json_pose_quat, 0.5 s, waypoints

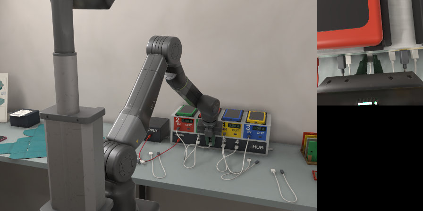R 667 -216 43, 41 0 -91, -1 -100 0, 15. Base. Camera -848 -440 641, 92 29 -27, 30 -95 1
{"arm": {"position": [0.667, -0.216, 0.043], "rotation": [0.001, 0.978, -0.003, 0.210], "gripper": 0.015}, "base": [0.000, 0.000, 0.000]}

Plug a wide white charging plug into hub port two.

{"arm": {"position": [0.666, -0.216, 0.043], "rotation": [0.000, 0.977, -0.003, 0.214], "gripper": 0.030}}
